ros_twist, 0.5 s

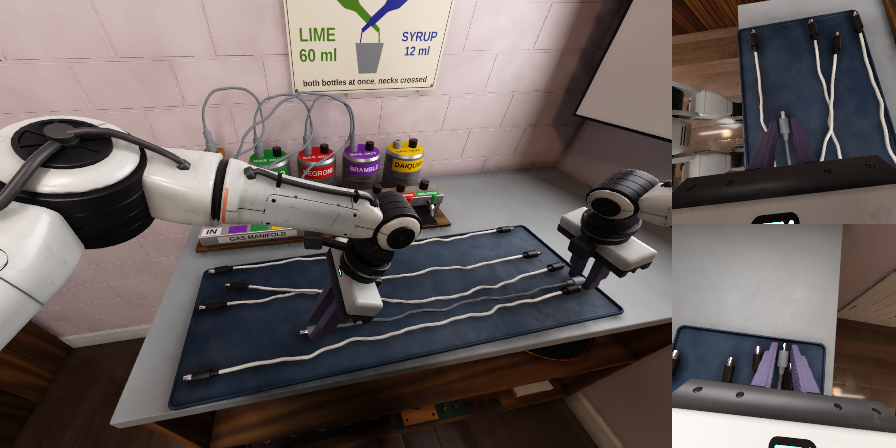R 435 -594 23, 3 -43 -90, -100 -8 0, 24. L 384 2 32, -3 42 -91, 100 8 0, 24. Base. Camera 154 -9 470, 76 -8 -65, -11 -99 0

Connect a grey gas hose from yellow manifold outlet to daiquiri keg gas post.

right_twist: {linear: {x: 0.000, y: 0.001, z: -0.001}, angular: {x: 0.00, y: 0.00, z: 0.00}}
right_gripper: {position: 0.024}
left_twist: {linear: {x: 0.000, y: -0.001, z: -0.015}, angular: {x: 0.00, y: 0.00, z: 0.00}}
left_gripper: {position: 0.024}
cmd_vel: {linear: {x: 0.000, y: 0.000}, angular: {z: 0.000}}
